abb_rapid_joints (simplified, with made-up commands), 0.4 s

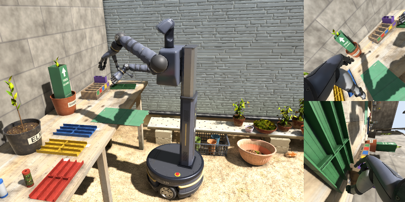R joints 48 30 -41 70 91 -57 -114, 683 -140 37, 70 23 -68, -31 95 0, 43, tips 15 7 125, 15 86 126, 6 44 74, -10 40 66, -21 39 59. L joints 62 120 -27 127 113 -76 21, 318 411 351, 0 0 -100, -100 0 0, 96, tips 15 12 123, 21 -106 124, 4 -106 125, -13 -107 122, -28 -104 102. Torso joints 690. Base. Camera -461 1580 688, 36 -85 -39, -93 -38 -4
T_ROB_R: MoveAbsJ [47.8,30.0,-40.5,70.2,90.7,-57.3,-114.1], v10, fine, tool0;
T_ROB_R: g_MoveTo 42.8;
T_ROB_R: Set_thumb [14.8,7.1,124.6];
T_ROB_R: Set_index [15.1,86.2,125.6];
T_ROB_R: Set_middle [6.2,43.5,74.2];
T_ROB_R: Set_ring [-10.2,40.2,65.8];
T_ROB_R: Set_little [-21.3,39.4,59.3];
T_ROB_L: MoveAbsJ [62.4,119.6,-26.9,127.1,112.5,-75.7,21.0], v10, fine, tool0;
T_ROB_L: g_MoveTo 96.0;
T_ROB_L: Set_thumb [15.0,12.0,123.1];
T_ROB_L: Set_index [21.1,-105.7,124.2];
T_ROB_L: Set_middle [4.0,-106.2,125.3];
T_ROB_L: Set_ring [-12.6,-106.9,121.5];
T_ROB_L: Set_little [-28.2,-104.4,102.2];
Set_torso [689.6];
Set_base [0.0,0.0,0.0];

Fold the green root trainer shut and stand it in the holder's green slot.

T_ROB_R: MoveAbsJ [46.5,29.0,-40.3,68.0,90.9,-56.4,-116.9], v50, fine, tool0;
T_ROB_R: g_MoveTo 18.6;
T_ROB_R: Set_thumb [14.8,23.2,124.6];
T_ROB_R: Set_index [15.1,66.6,125.6];
T_ROB_R: Set_middle [6.2,43.5,74.3];
T_ROB_R: Set_ring [-10.3,40.2,65.2];
T_ROB_R: Set_little [-21.5,39.4,58.7];
Set_base [-0.2,0.0,0.0];
